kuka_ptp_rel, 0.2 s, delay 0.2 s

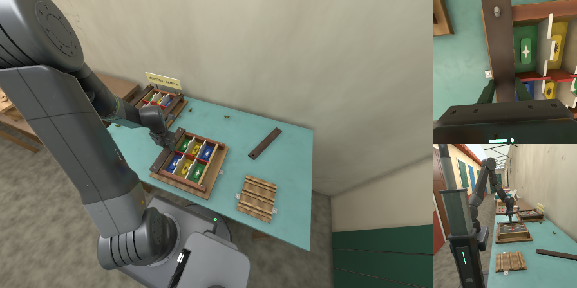R joints 54 39 107 0 34 36, 235 -354 76, 0 0 -100, -100 0 0, 43. Torso joints 501. Base. Head -68 56. Camera -143 -68 710, 21 -52 -83, -93 -37 0

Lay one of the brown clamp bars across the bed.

GRIP(56.1)
